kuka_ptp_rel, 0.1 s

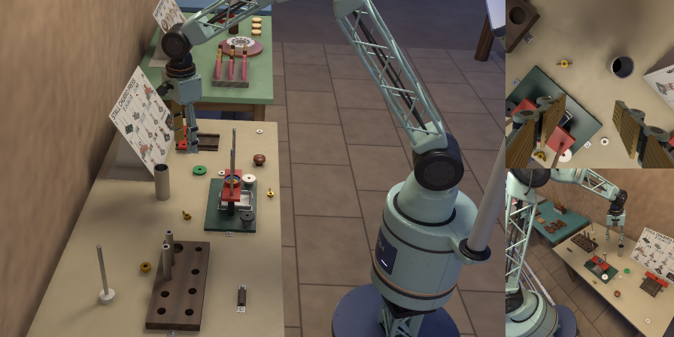R joints 25 32 93 0 56 -45, 747 -330 248, -2 1 -100, 34 -94 -2, 75. Torso joints 26. Base. Camera 932 1166 1185, -22 -79 -57, -97 24 4

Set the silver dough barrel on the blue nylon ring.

PTP_REL {A1 -0.06, A2 1.80, A3 -2.03, A4 0.00, A5 0.23, A6 0.06}
